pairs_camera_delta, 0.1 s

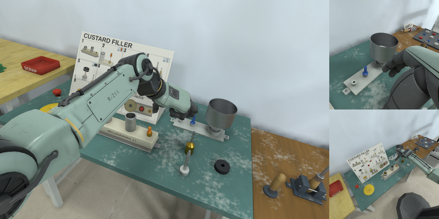R 26 4 677, -11 47 88, 99 8 8, 100, tips 19 -3 149, 31 117 150, 8 116 150, -13 48 79. Camera 545, 11 -81 -58

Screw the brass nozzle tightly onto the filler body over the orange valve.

position x=+18 y=+14 z=-5 rotation rx=-2.9 ry=-5.8 rz=-4.7 grip=-19 thumb thumb_x=+0 thumb_y=+11 thumb_z=+0 index index_x=+0 index_y=-10 index_z=+0 middle middle_x=+0 middle_y=-11 middle_z=+0 ring ring_x=+0 ring_y=+0 ring_z=+0
